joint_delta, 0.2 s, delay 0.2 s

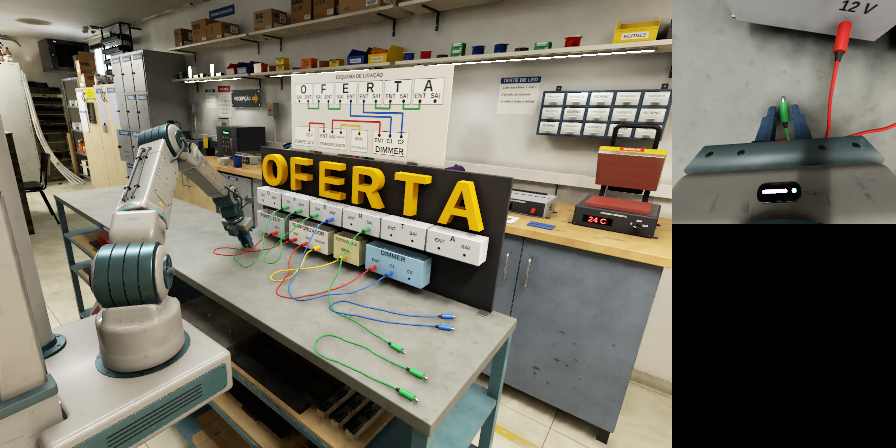R joints -54 53 -22 79 9 27 24, 615 421 876, 42 10 -90, 22 -98 0, 21. Torso joints 519. Base. Camera -177 -680 1363, 73 61 -29, 65 -76 2

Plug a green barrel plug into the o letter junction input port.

R499498500502500500500479 B500500500
